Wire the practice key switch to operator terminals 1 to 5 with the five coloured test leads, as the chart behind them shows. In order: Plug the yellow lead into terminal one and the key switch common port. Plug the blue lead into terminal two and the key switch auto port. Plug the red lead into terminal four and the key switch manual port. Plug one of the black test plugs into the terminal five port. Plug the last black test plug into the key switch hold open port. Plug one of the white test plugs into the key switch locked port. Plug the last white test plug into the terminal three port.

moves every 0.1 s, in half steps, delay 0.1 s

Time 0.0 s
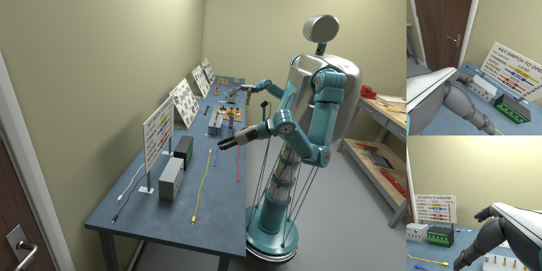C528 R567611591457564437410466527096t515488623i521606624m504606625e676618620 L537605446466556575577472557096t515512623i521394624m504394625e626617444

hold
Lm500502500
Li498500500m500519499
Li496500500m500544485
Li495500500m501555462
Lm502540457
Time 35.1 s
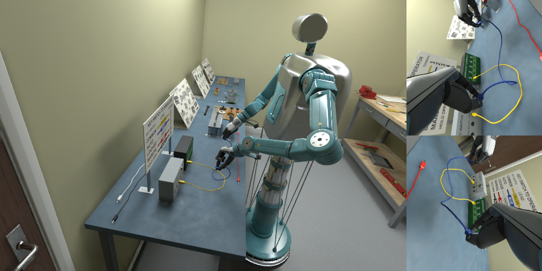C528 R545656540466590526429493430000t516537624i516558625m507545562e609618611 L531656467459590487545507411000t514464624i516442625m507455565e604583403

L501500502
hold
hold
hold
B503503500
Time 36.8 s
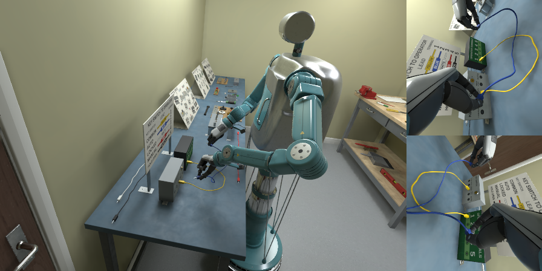C528 R523656520466591525430493429000t516537624i516558625m507545562e586618591 L509656447459590487543507410000t514464624i516442625m507455565e581583382

hold
hold
hold
R495502496500492500500 L500502512500508500500
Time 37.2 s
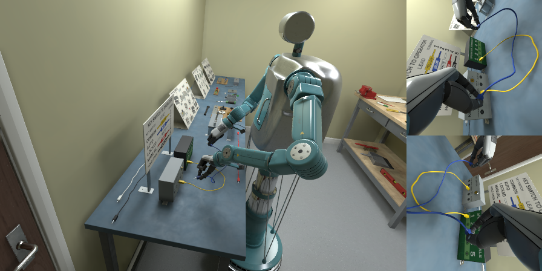C528 R522656520466591525430493429000t516537624i516558625m507545562e586618591 L509656447459590487544507410000t514464624i516442625m507455565e581583382

R490504490500484500500 L496504523500516500500
R483506486500476500500 L494506538500524500500
R480510481500470500500 L494508551500530500500
R478512478500464500500 L496510559500534500500
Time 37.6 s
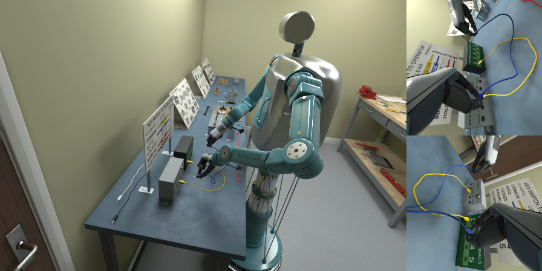C528 R521657518463590522437493423000t516537624i516558625m507545562e583617592 L508657451458590491534507406000t514464624i516442625m507455565e577583383

R477514476500462500500 L495514560500536500500t502494498
R473520476500462500500 L493520561502538499500t502493498i501507498
R470528478499462498500 L487528560500538500500t502494498i501506498
R463540484497466499500 L480540555500534500500
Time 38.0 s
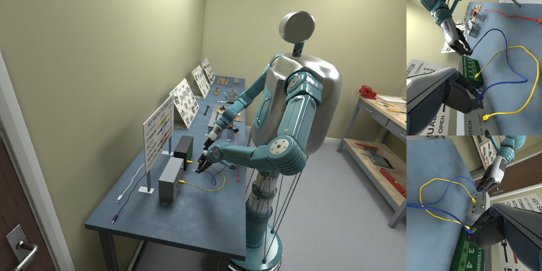C528 R516660512459590512459494409000t516537624i516558625m507545562e575612594 L507660464457590502510507401000t515464624i516442625m507455565e566584388

R459550488497470499500 L471550546500530500500
R460554495500478500500 L467552532500522500500t502492498i501507498
R465548499500484500500 L470548521500516500500t502491498i501508498m500500499
R475538500 L479540512t502489497i501510497
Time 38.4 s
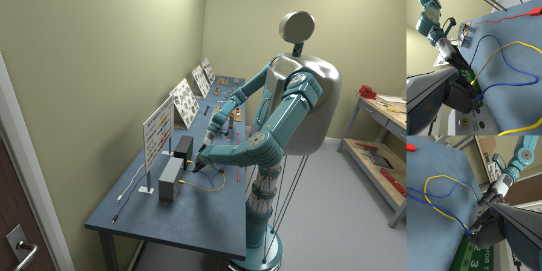C528 R507670509457590503480493402000t516537624i516558625m507545562e565607592 L501669474458590511489507401000t515464624i516442625m507455565e554588399

R483526503500496500500 L485528506500504500500t502489497i502511496
R491514500 L492514502500502500500t501490497i501510496m500499499
Lt501494499i501506498
R500502500 Lt501494498
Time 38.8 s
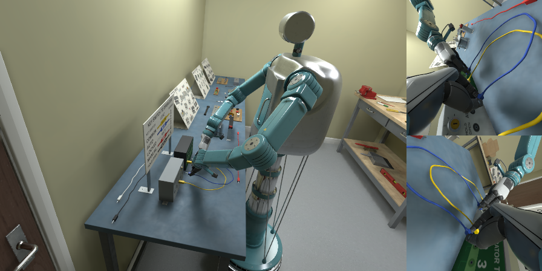C528 R503676510457590501484493402000t516537624i516558625m507545562e561605589 L498676476459590513484507402000t515464624i516443625m507455564e553594404

L500500500m500501501
hold
hold
R497500502 L496500500
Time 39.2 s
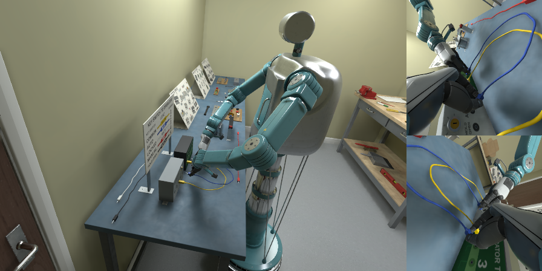C528 R503676510457590501484493402000t516537624i516558625m507545562e561605589 L498676476459590513484507402000t515464624i516443625m507455564e553594405

R493500504498502501500 L489500501499498498500
R491500505 L488500502
R491502505501502502500 L488500502500498500500
R490500503 L489500501500498500500
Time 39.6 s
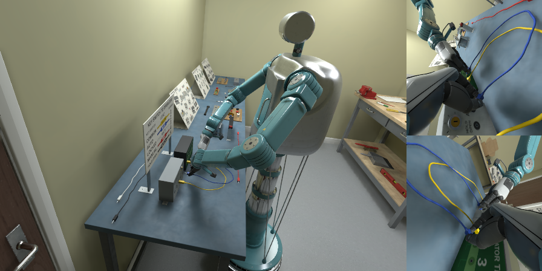C528 R502676510457590501483493402000t516537624i516558625m507545562e561605589 L496676476460591512485507401000t515464624i516443625m507456564e552594406

R491500500 L491500500
R489498501 L491500500
R489500501 L492500502
L494500501
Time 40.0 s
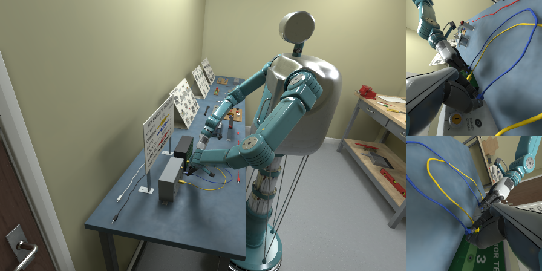C528 R500676511456590501483493402000t516537624i516558625m507545562e560604588 L494676476460591512486507401000t515464624i516443625m507456564e552594407

R496500500 L496500500
hold
L498500501
hold
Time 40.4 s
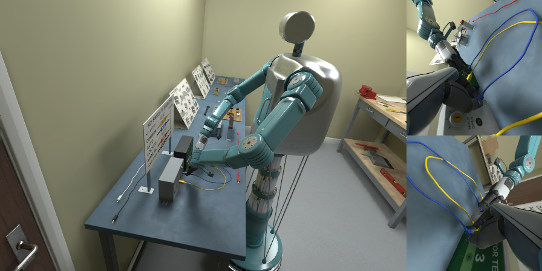C528 R499676511456590501483493402000t516537624i516558625m507545562e559603588 L493676476460591512486507401000t515464624i516442625m507456564e551595407

hold
hold
R496500500500502500500t503518493i503482493m500500501 L496500500t500490497i501509497m499500501
R494502501501504502500t504525489i504475489 L494500501500498500500t501487496i502512495m499500500
R491502500499504503500t503525489i504475488 L489500501t501485495i502514494
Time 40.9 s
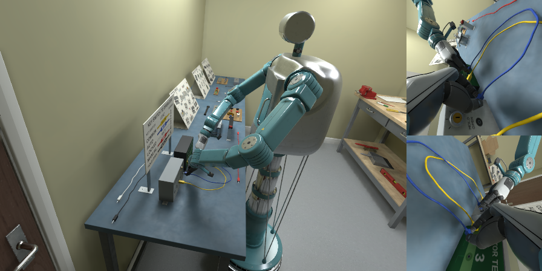C528 R499676511456590501482493402000t516538624i517558625m507545562e559603587 L493676477460591512486507401000t515464624i516443625m507456564e551595408

R489502501499504503500 L489500501t501482494i503516494m500499499
R488500502 L487500501t501479492i503518492
R487500505t503526488 L487500501t502477491i504521491m500500499
Lt502475490i505524489m500500499
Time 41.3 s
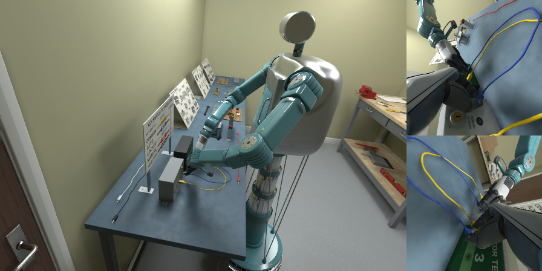C528 R498676511455589502480492402000t516538624i516557625m507545563e560605587 L492676477460591512487507401000t515463624i516443625m506455564e551595408

L494500501t503472488i505526487
hold
hold
R491502505t504533482i507468482 L491500500t504465481i507534480
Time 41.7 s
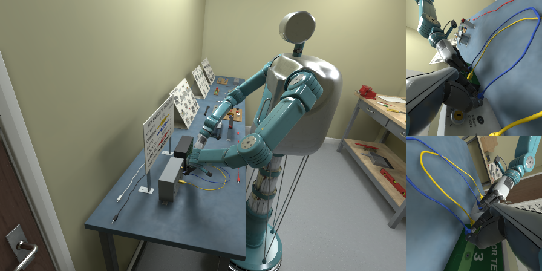C528 R497676511455589502480492402000t517538624i516557625m507545563e560604586 L492676477460591512487507401000t515463624i517443625m506455563e550595409

R486502508t504535481i507466480 L487500501t504463479i507536478
R483502510501498502500 L482500501501498502500
R481502511 L482502501
R481502511 L479502500
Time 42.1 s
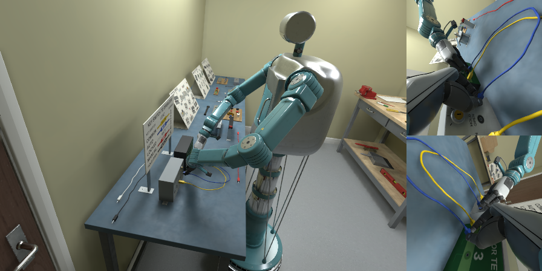C528 R497676511455589502481492402000t517538623i517557625m507545563e559603586 L491676477460591512487507401000t515462624i517443625m506455563e550595409

R481504511 L479502500
R481504511501500502500 L479502500
R481502511 L478500498499498503500
R479500512
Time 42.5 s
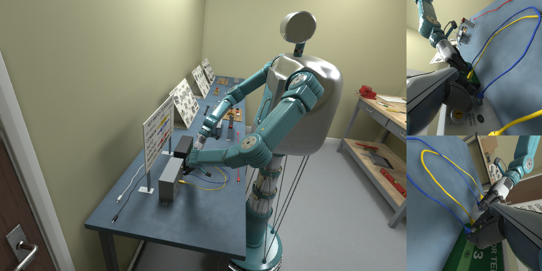C528 R496676511455589501482492402000t517539623i517557625m507545563e558603586 L490676477460591512487507401000t516462624i517443625m506455563e550596410

R484500509 L484498500
R483500507 L482498501
R481502506t503535481i507465479m500500499
R481502506 L481500503
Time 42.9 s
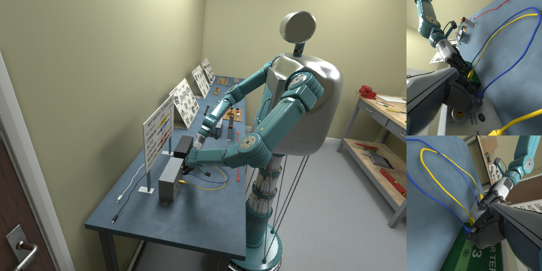C528 R496676511455589501482492402000t517538623i517557625m507545563e558602586 L490676477460591512487507401000t516462624i517443625m506455563e550596410

R479504507 L480502502
hold
R480502509 L478502501
L478500501
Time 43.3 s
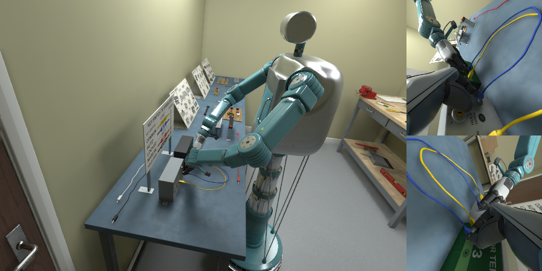C528 R495676511455589501482492402000t517538624i517557625m507545562e557602586 L490676477460591512487507401000t516462624i517443625m506455563e550596411

Lt504463479
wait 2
R483502507t501519492i503481492 L484500500t502480492i503520492
R488502507t500499500i500499500 L489500501t499500500i500501500
R491504505i500501500 L492502502t500501500i500499500
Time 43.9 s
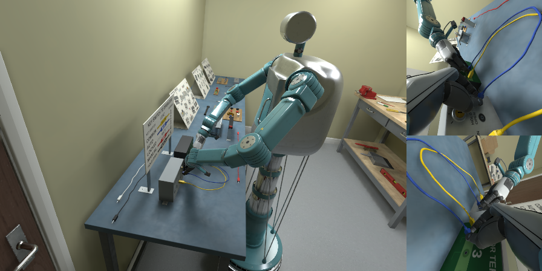C528 R495676511455589501482492402000t518538624i517557625m507545562e557602586 L490676477460591512487507401000t516462624i517443625m506455563e550596411

R495504503t499499500i499501500 L497502502t500501500i500499500
R500504500t499498500i500501499 Lt500501499i500499499
R503500498t500497500i500501500 Lt500502499i500498499
R503494498t499494500i499504500m500499504 L504496500t499506500i499494500m500502503
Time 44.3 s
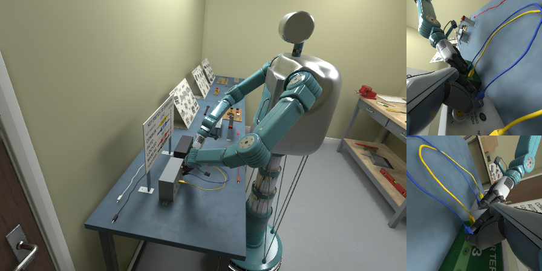C528 R494676512454589502482493402002t517536624i516560625m507545562e558603586 L489676477459590511488507401002t517465624i517441625m506455563e550596410

R504486500i499505500m500499506 L504488500t499506500m500501503
R509476500t498496500i499503500 L510474497t499504501i499497501m500501507
R515466498i499500500m499498505 L514466497m500500505
R522460499i500499500m499500506 L519460494
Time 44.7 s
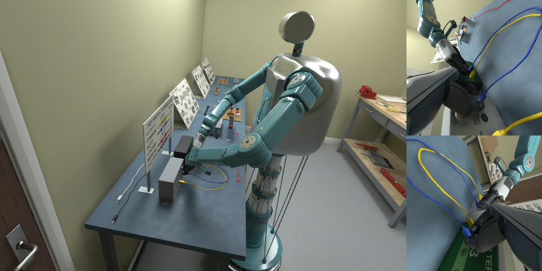C528 R496673512454589502482493402009t516530624i515565625m507544567e559603588 L490673477459591511488507401010t516471624i516435625m506456567e550594408

R527458499 L524462494500498500500m500500502
R527466499502502499500t500500501 L521474497500490500500m500500502
R524472498502504499500m500500502 L515488503500482500500m500500502
R524476498499506498500 L511496508500474500500m500500502
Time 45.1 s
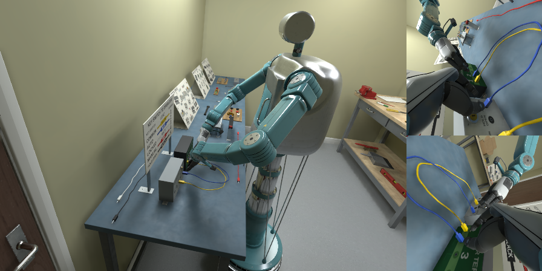C528 R501665511454589502481493402010t515529624i516565625m506544573e561603593 L494666476458590510491507401010t515471625i516435626m506457571e551588401

R527476503499506498500m500500501 L512498509502472499500m500500502
R528474514500508500500 L515496510502468499500m500500502
R529474527500510500500 L514496508500464500500
R524482544500510500500 L511496508498462501500
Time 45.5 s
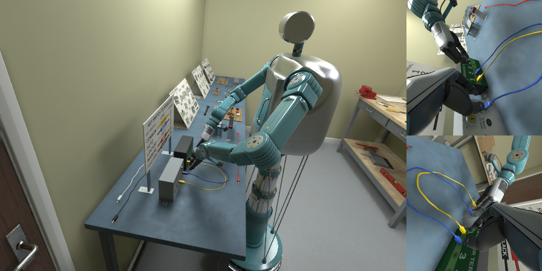C528 R506660512455589504477493403010t515530625i516565625m506543574e565605596 L497665477458591502510507401010t515471625i516435626m506457573e555591400

R516490553500510500500 L509496509498462501500
R510496559499510498500 L511496508499462503500
R506500561501508497500 L512496509499460503500
R506500561502508499500 L514496508498460501500
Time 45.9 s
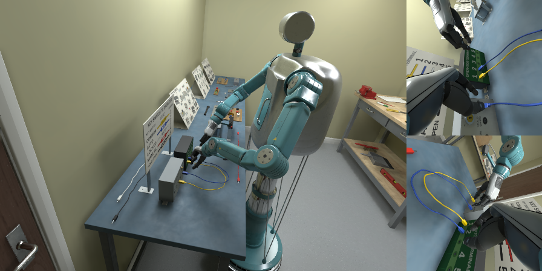C528 R510657523456589507469493405010t515530625i516565625m506543574e571604605 L499664479459590490536507407010t515471625i516435626m506457574e566603403

R505500559500508500500 L512496509500462500500
R505500559500508500500 L512496509500462500500
R505502559500508500500 L512496509498462501500
R505500559500508500500 L512496509498462501500
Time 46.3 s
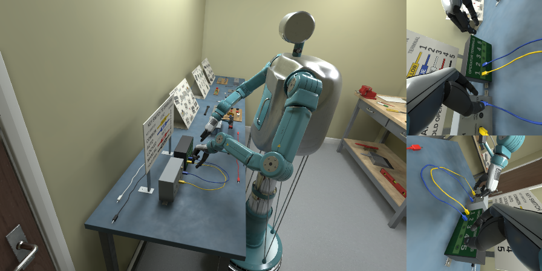C528 R511657535457590510464493407010t515530625i516565625m506543574e577601613 L502664480463591480560507420010t515471625i516435626m506457574e575612411

R505500559502510499500 L512496509499462503500e523530549
R506502556501510497500 L513496511498462501500
R505502554499508498500 L512496509498462501500
R503500551500506500500 L512496509498462501500
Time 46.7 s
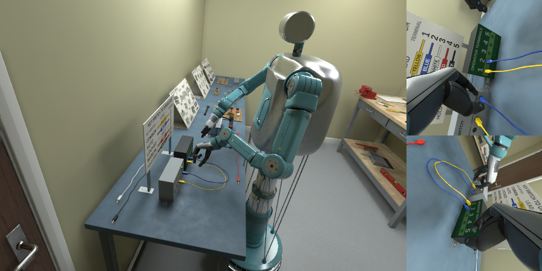C528 R513657547458590513458494409010t515530625i516565625m506543574e582598620 L505663481469590470580507440010t515471625i516435626m506457574e580619421

R505500545500506500500 L512496509500462500500
R505500538500506500500 L511496508500464500500
R503500535 L511498508498466501500
R500500530500504500500 L509498509498470501500
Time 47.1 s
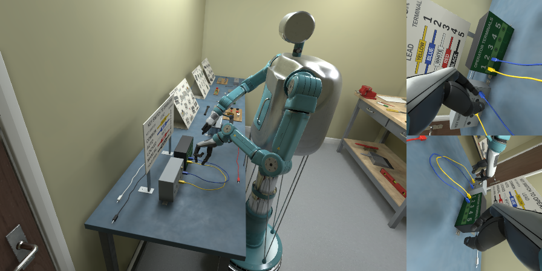C528 R514657557459590514454493411010t515530625i516565625m506543574e587594625 L508662483479590463593507464010t515471625i516435626m506457574e583623433

R501500527502504499500 L508498507498474501500e496506534
R503500521502504499500 L506498503500480500500e489502522
R503500517 L504498503500484500500
R501502511500502500500 L503498501500490500500
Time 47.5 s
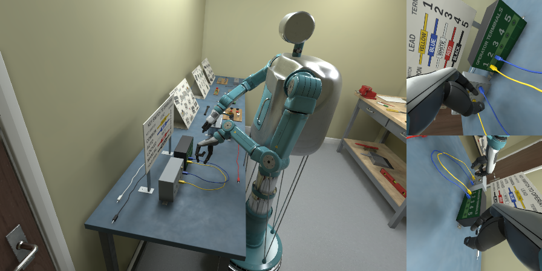C528 R514657563460590516452494413010t515530625i516565625m506543574e589592628 L510661484486590459598507482010t515471625i516435626m506457574e584624440

L501500502
hold
hold
hold
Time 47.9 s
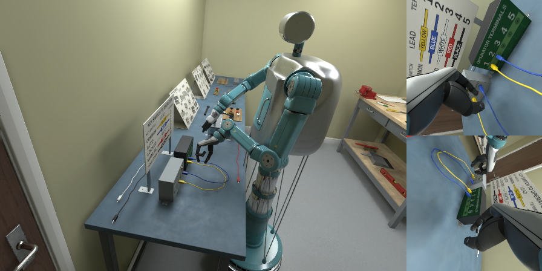C528 R514658564460590516451494413010t515530625i516565625m506543574e590592628 L510661484488590458599507486010t515471625i516435626m506457574e584625442

B496499500
B486498500
B472497500
B459495500
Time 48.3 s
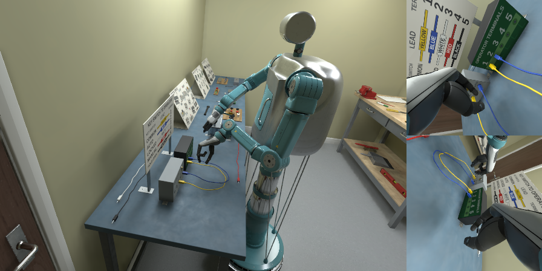C528 R517658564460590516451494413010t515530625i516565625m506543574e592592628 L513662484488590458599507486010t515471625i516435626m506457574e586625442

B449493501
B442493501
B441493500
B443493500
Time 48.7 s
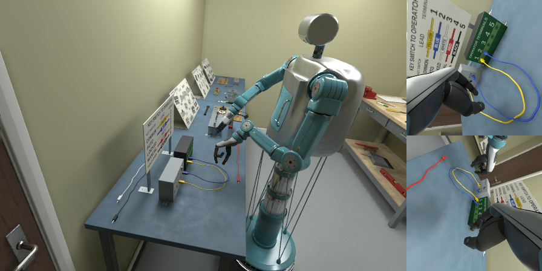C528 R541658564460590516451494413010t515530625i516565625m506543574e613592629 L537661484488590458599507486010t515471625i516435626m506457574e607625442

L499500498 B450493500
B460495501
B472497501
B486498500
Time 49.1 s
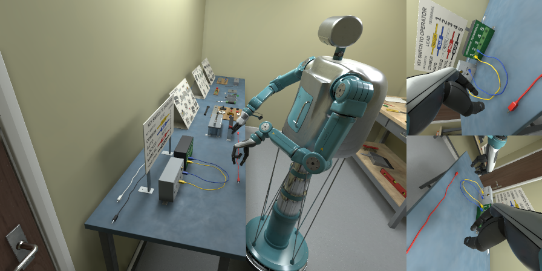C528 R562657564459590516451494413010t515530625i516565625m506543574e635592629 L558661485487590458599507486010t515471625i516435626m506457574e630625442

hold
hold
hold
hold
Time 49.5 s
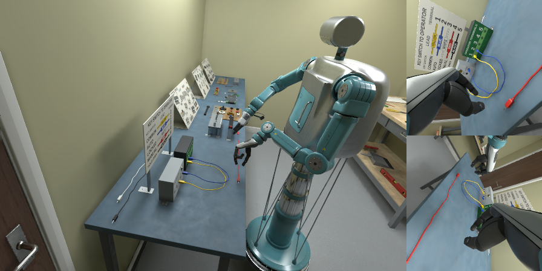C528 R563658565460590516451494413010t515530625i516565625m506543574e639592629 L559661485488590458599507486010t515471625i516435626m506457574e633625442

hold
hold
R498500501
hold
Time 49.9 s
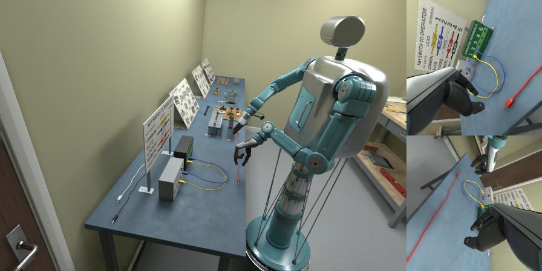C528 R563658565460590516451494413010t515530625i516565625m506543574e639592629 L560661485488590458599507486010t515471625i516435626m506457574e633625442

hold
R503502501500506500500 L506506499
R504504500500516500500 L512514500
R506506499500524500500 L513524499
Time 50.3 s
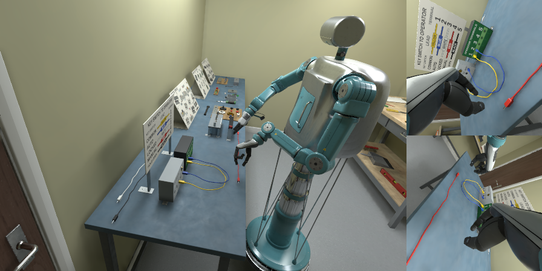C528 R564658565460590517449494414010t515530625i516565625m506543574e639592629 L560662485488590458599507486010t515471625i516435626m506457574e633625442

R509508500500530500500 L511530499
R510508501500534500500 L506534499
R508508502500536500500 L502534499
R508508502500536500500 L500532500502502499500
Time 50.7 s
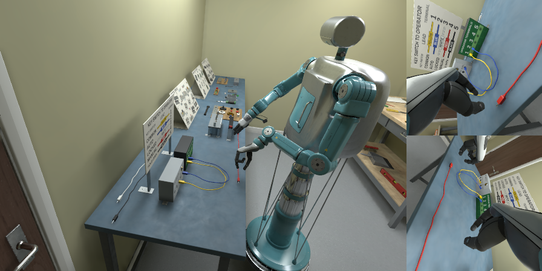C528 R566659565465590525431494428009t515530625i516565625m506543574e644599625 L562668484488590458599507486010t515471625i516435626m506457574e636625442

R510510501501538502500 L500528500
R510510501501538502500 L500524500
R510510501501536502500 L501522502
R508508502500536500500 L501516502
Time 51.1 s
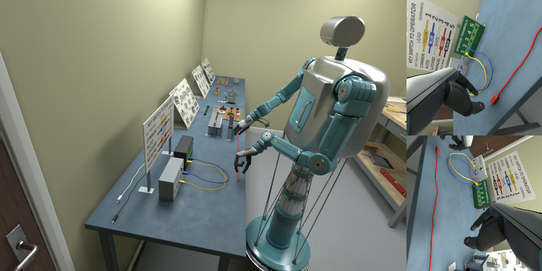C528 R568661566473590534415493448009t515530625i516565625m506543574e648607618 L562674484488590459599507486010t515471625i516435626m506457574e636625442

R508510502500536500500 L500512500
R508510502500536500500
R510510501500536500500
R510508501500536500500 L500500500
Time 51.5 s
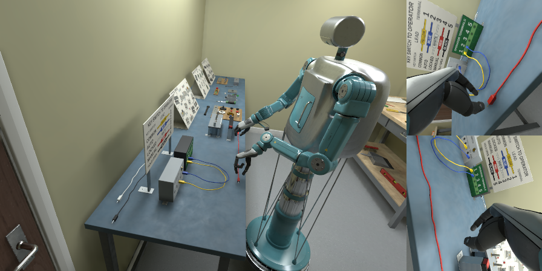C528 R570663567482590539404493472009t515530625i516565625m506543574e650613610 L562676485488590459599507486010t515471625i516435626m506457574e636625443

R508508502501536502500
R508510502500534500500e497518463
R506508503500530500500
R505506504500526500500
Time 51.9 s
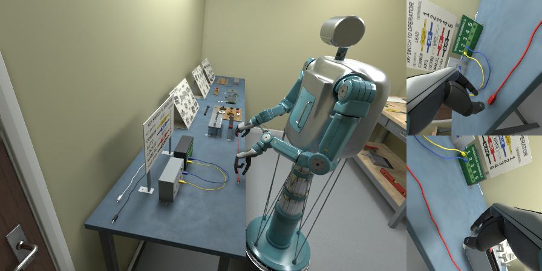C528 R572665567492591542400493497009t515530625i516565625m506543574e651618602 L562676485488590459599507486010t515471625i516435626m506457574e636625443

R505506502500522500500
R503504501500516500500
R503502501502512499500
hold
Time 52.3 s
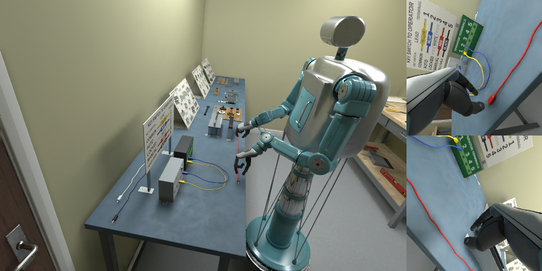C528 R573666568498591542401493511009t515530625i516565625m506543574e651620596 L562676484488590459599507486010t515471625i516435626m506457574e636625443

hold
hold
L500516500500498500500
L497532499
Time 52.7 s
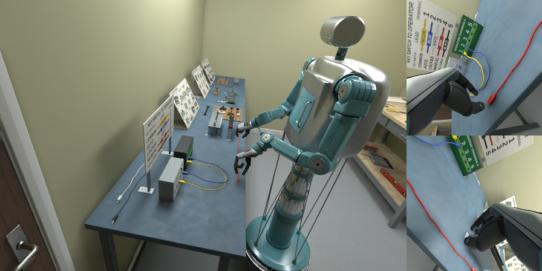C528 R574666568500590543401493513009t515530625i516565625m506543574e651621595 L562676485488590459599507486010t515471625i516435626m506457574e636625443

L496540500
L497538502503498501500
L499532503
L500524500500500500500
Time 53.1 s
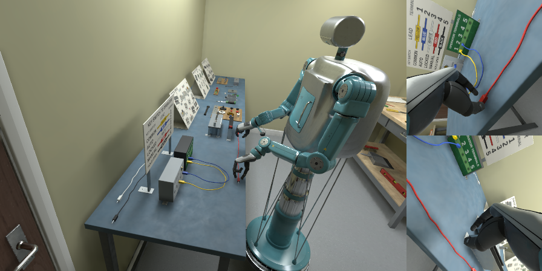C528 R573666568499590543401493513009t515530625i516565625m506543574e651621595 L562684485488591459599507488010t515471625i516435626m506457574e636625445

hold
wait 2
Lt501494500i500506500
hold
Lt501494500i501507500
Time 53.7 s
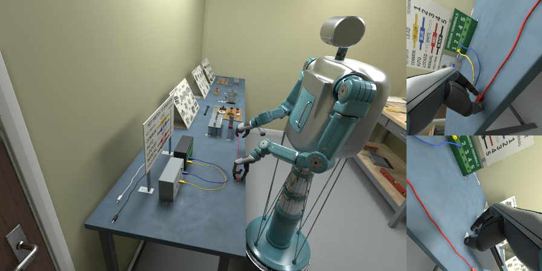C528 R574666568499590543401493513009t515530625i516565625m506543574e651621595 L562686485488590459599507487009t514471625i515437626m506457574e636625445

Lt501494500i501507500
Lt501494500i501507500
Lt501497499i500504499
Lt501492497i501509496m500500499
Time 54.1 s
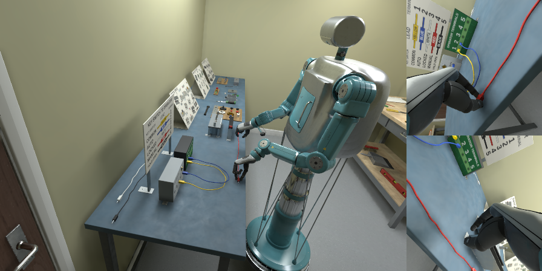C528 R574666568499590543401493513009t515530625i516565625m506543574e651621595 L562686485488590459599507487001t514465625i516443627m506457574e636625445

Lt502487495i502513494m500500497
Lt502485495i502514494
Lt502490497i501509497m500500497
L500502500t502494498i501506498m500500497
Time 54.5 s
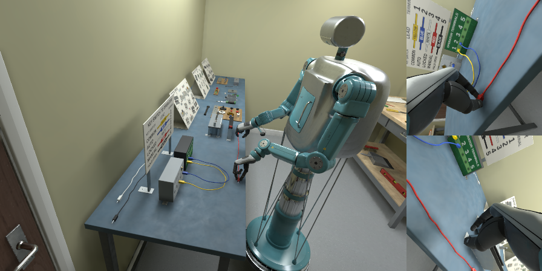C528 R574666568499590543401493513009t515530625i516565625m506543574e651621595 L562686485488590459599507487000t514465624i516444625m506457572e636625445

Lm500500497
Lt502493498m500500497
L500498500t502491498i501509497m500500497
L500482500t503490497i502510496m500500497
